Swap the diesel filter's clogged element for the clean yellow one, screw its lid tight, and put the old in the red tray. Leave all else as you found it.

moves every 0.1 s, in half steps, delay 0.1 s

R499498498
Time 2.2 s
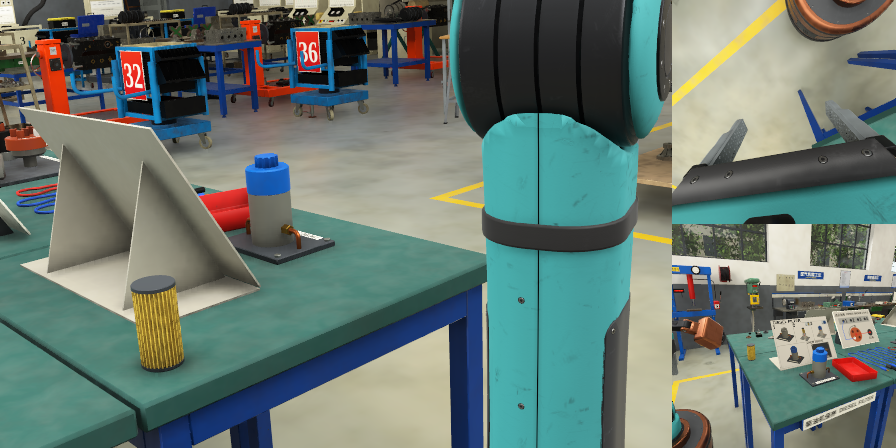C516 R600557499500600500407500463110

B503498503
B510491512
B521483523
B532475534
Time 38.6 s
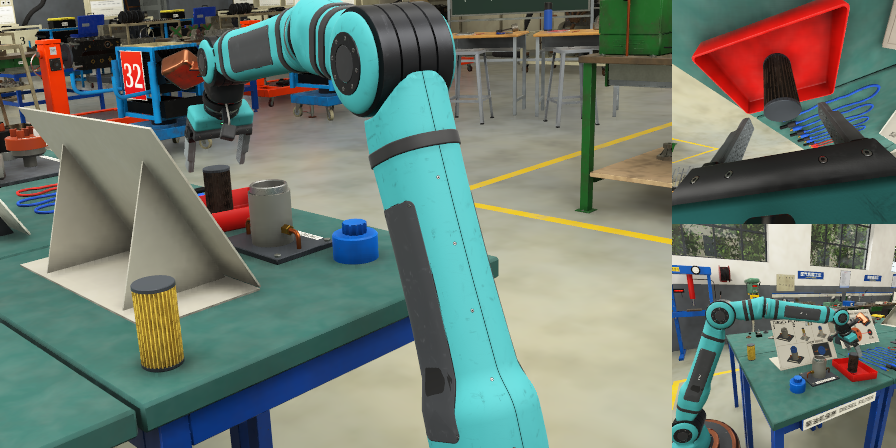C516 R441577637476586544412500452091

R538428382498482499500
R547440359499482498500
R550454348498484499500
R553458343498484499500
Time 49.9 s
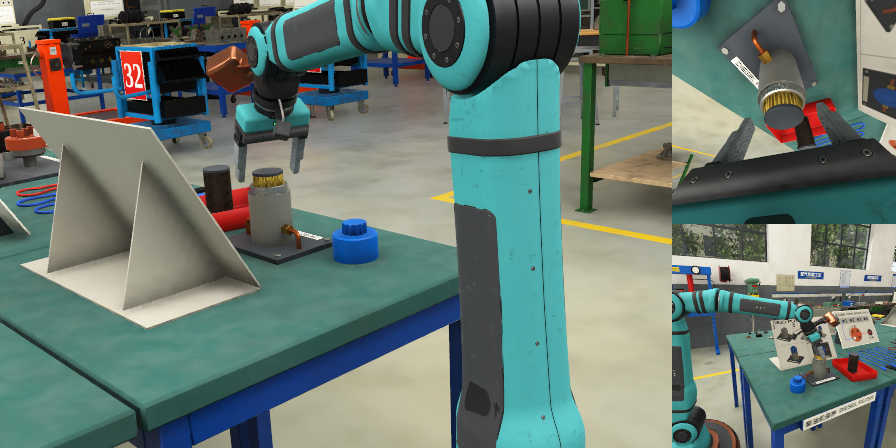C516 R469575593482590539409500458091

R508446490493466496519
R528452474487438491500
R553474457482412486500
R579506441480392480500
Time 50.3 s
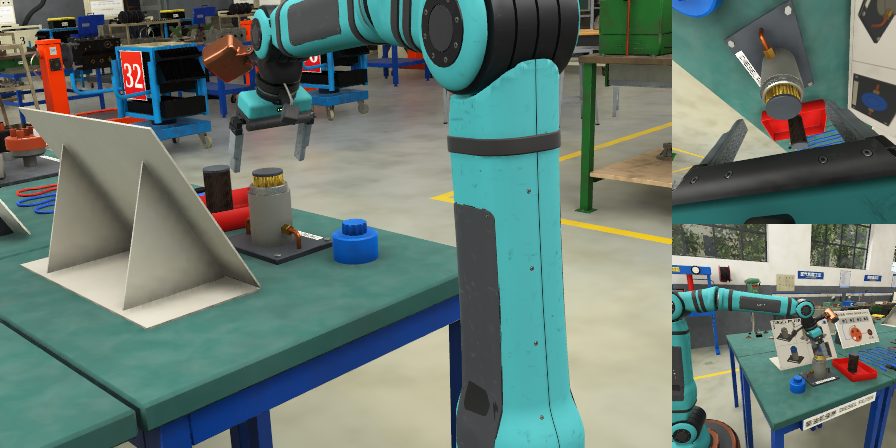C516 R471569591478592531420501440110

R599534430481380476500
R612552424484374471500
R622560421489370468500
R619564426493368467500
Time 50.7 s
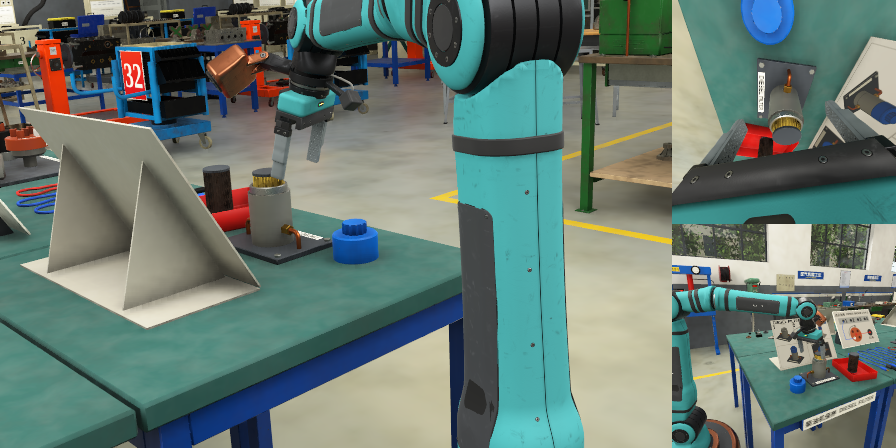C516 R486574581479597508471502404110

R609564435499370465500
R583556453502386468500
R552542469504408476500
R527528484504436482500
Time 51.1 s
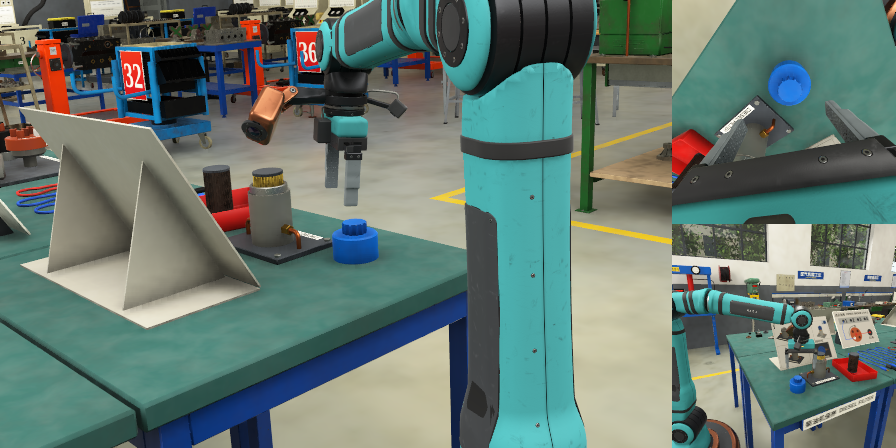C516 R502584572494600500538502407110

R512518492501462489500
R505510497
hold
hold
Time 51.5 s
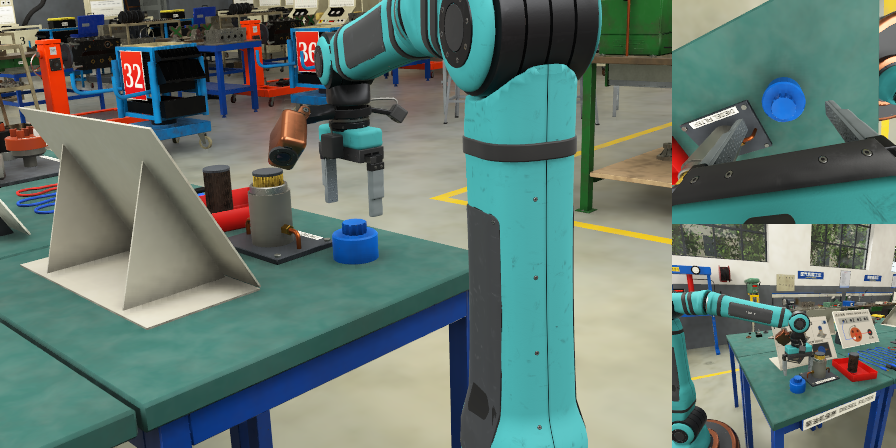C516 R504587571500600500557500418110

hold
R499502498500500500486
R499528498
R499558498
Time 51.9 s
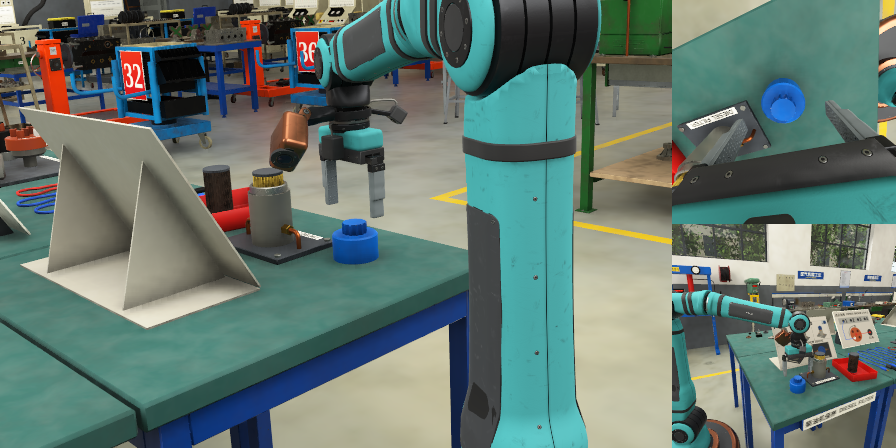C516 R504587571500600500558500418099

R501584498
R501590498
R501574496
R501550496502500499460
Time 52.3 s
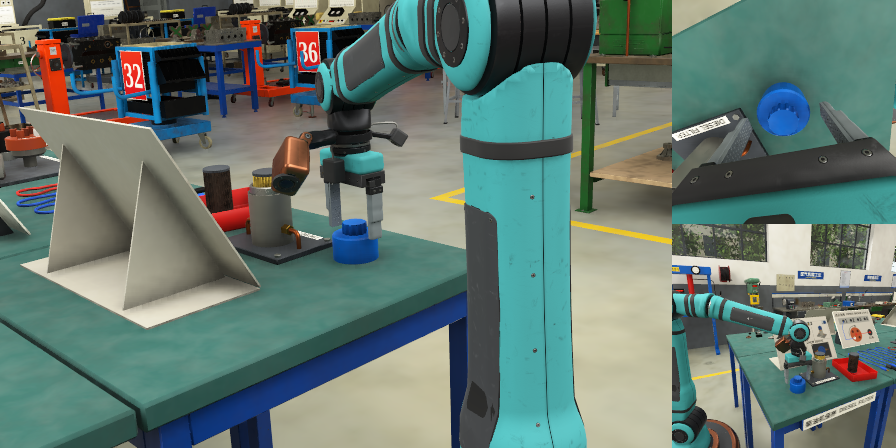C516 R504598571500600499558500418096

R501524498502500499460
R501508498500500500460
R501506498500500500490
R501506498500500500490
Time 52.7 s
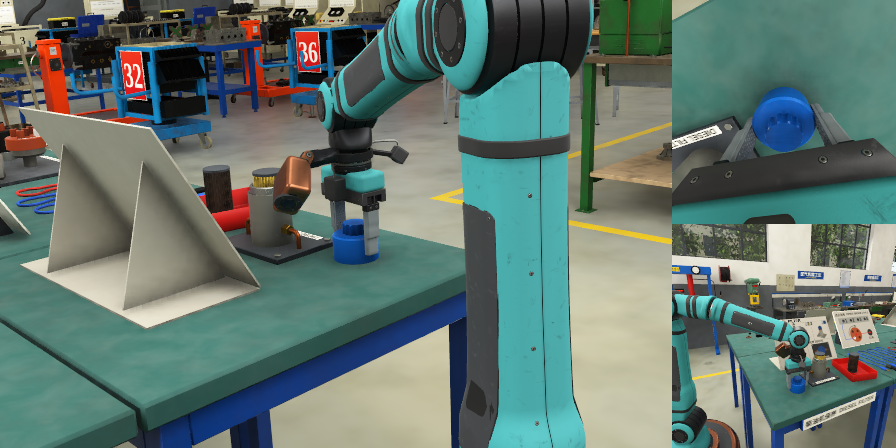C516 R504603571500600500558500418073

R501506498500500500490
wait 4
R499482498500490500500
R498454499500478500500
R492412502500462500500
R483378507500448500500
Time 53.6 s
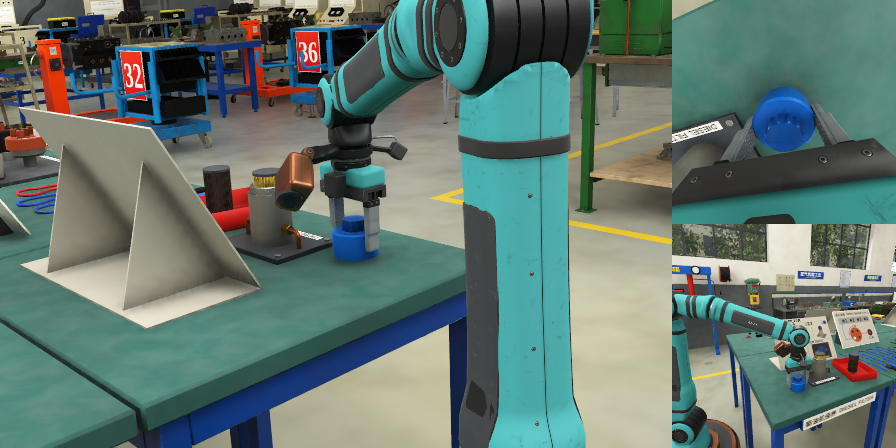C516 R504599572500600500565500424073

R465362518500436500500
R448360531500430500500
R427370543500426500500
R410384551500426500500
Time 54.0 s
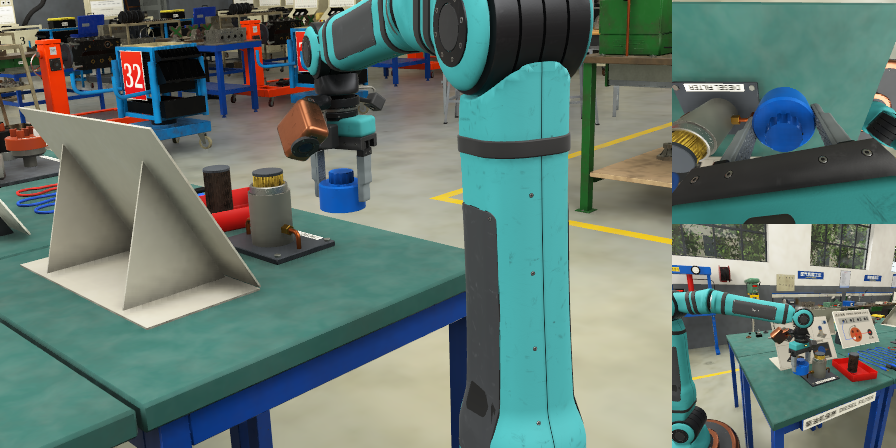C516 R497578576500600500588500452073

R396402561500426500500
R385418566500428500500
R382442569502428499500
R387466564502430501500
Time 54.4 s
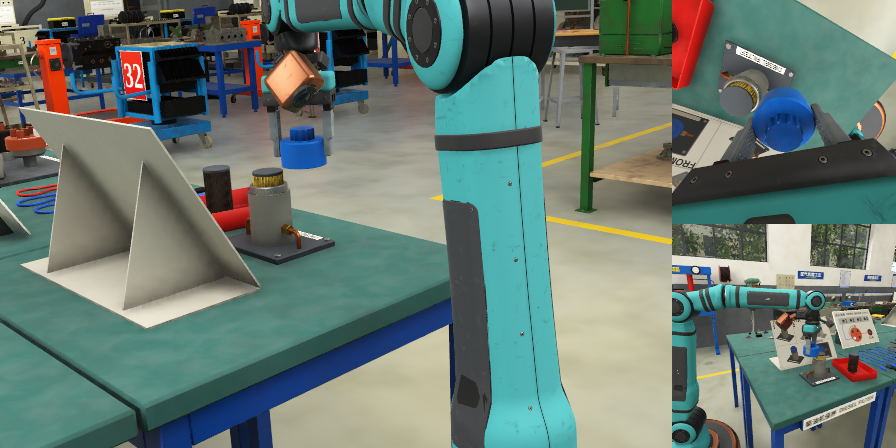C516 R481564586500600499599500490073

R414500548501438502500
R448526529501452502500
R474528511500470500500
R490518503
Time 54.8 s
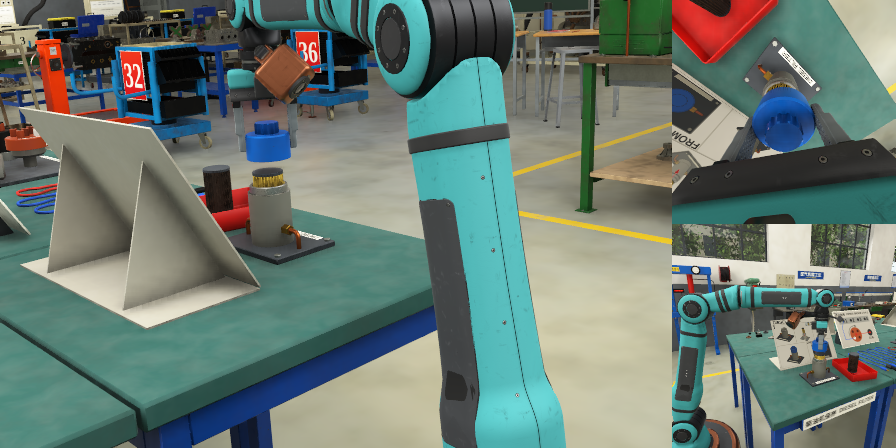C516 R470566592500600499598500519073

hold
hold
hold
hold
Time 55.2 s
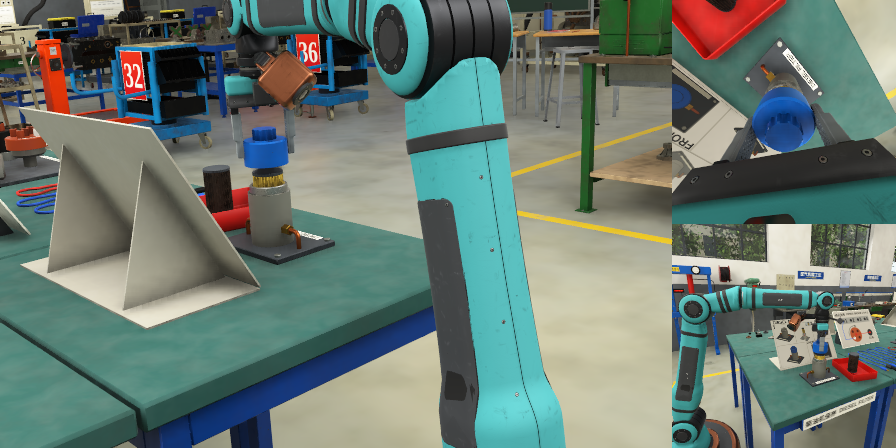C516 R469567592500600500598500521073

R501516498
R501536498
R501544498
R499542498
R499532498
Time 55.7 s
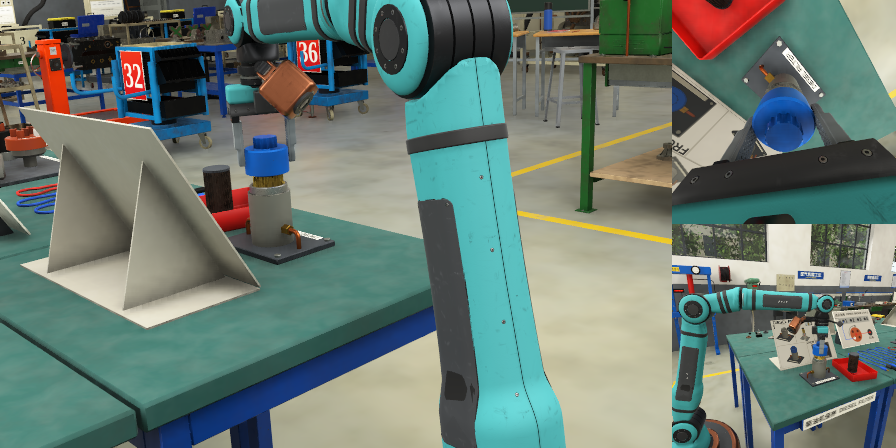C516 R469572592500600500598500521073

R499528498
hold
R501508496
hold
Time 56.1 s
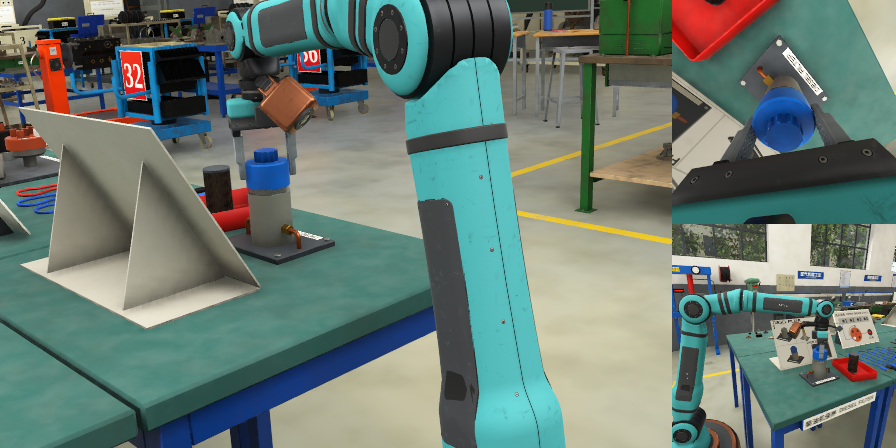C516 R469577592500600500598500521073

hold
hold
R501498498500546500500
R501498498500590500500
R501498498500628500500
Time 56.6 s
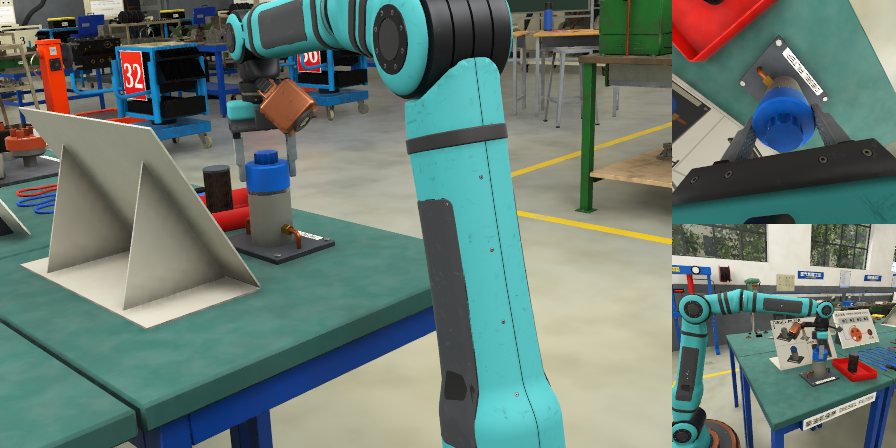C516 R469577592500600500599500511073

R501498498500644500500
R501498498500648500500
R501498498502650499500
R501498498502650499500
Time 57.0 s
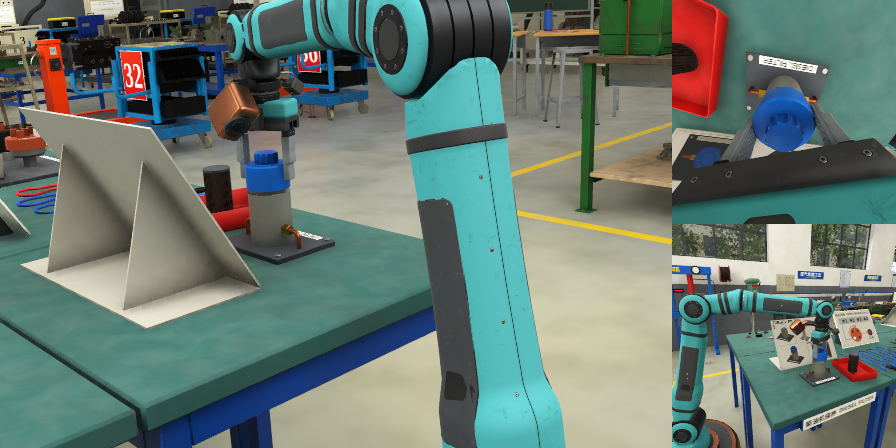C516 R469577592500600500580500440073

R501498498500652500500
R501498498500652500500
R501498498500652500500
R501498498500650500500
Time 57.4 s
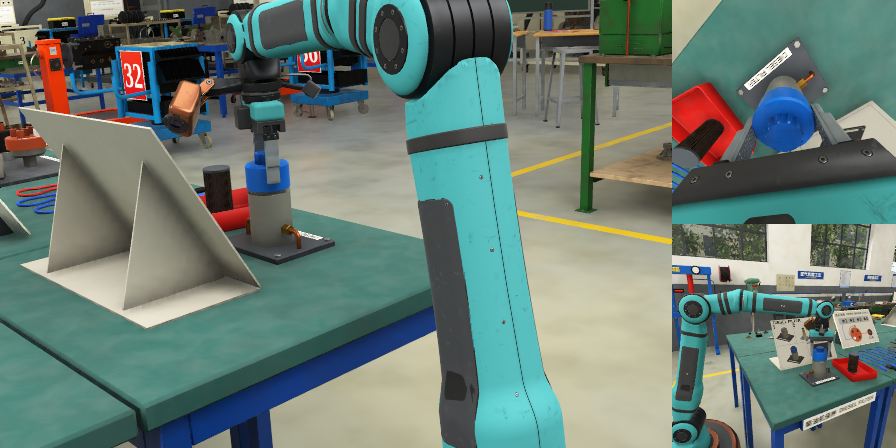C516 R469577592500600500511500401073

R501498498500650500500
R501498498499650498500
R501498498499650498500
R501498498499650498500
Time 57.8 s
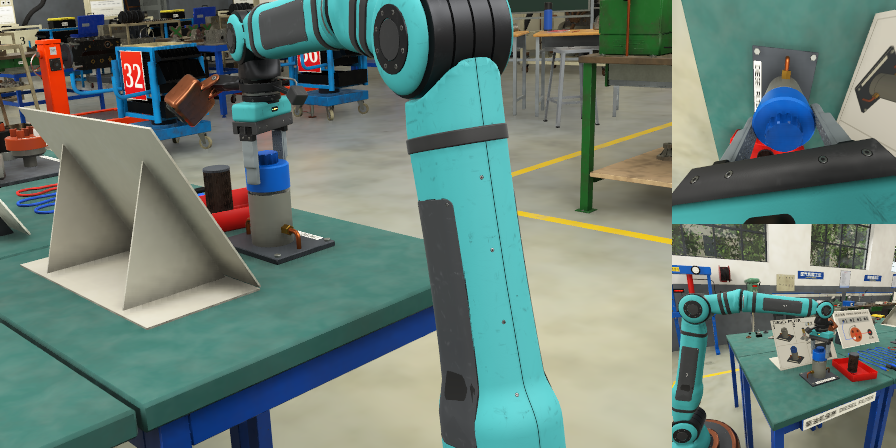C516 R469577592500600500435500424073

R501498498500650500500
R501498498500650500500
R501498498500650500500
R501498498500650500500
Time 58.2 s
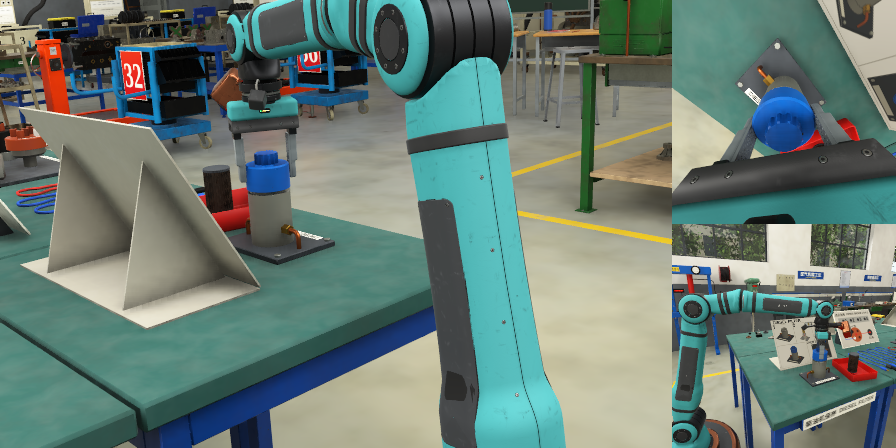C516 R469577592500600500400500496073

R501498498500650500500
R501498498498650501500
R501498498498650501500
R501498498498650501500
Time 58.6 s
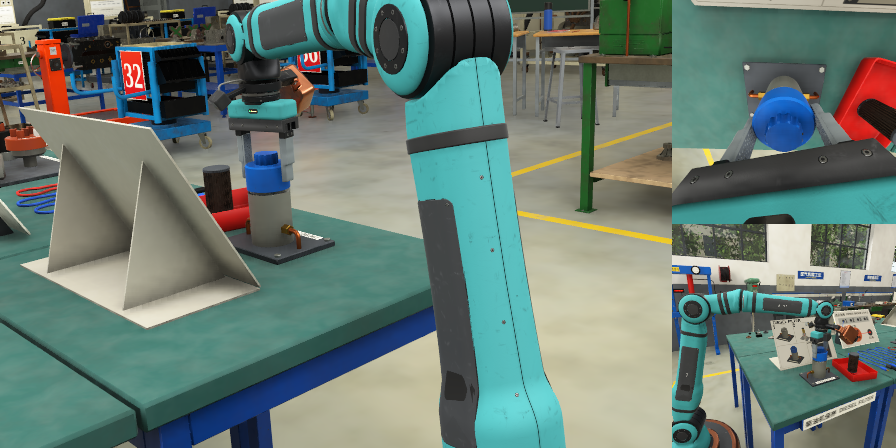C516 R469577592500600500429500570073

R501498498500648500500
R501498498500648500500
R501498498500650500500
R501498498500650500500
